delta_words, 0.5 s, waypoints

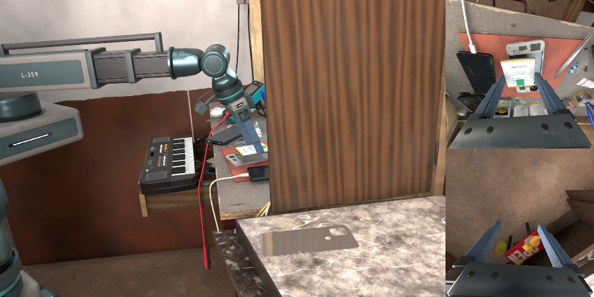R -239 382 320, 0 100 0, 67 0 74, 80. L 50 367 1015, 33 94 9, -29 1 96, 63. Camera 413, -3 34 94, 100 8 0

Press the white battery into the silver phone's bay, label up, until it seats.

R down 1 L right 1 up 1 away 19 ccw 2 close 4
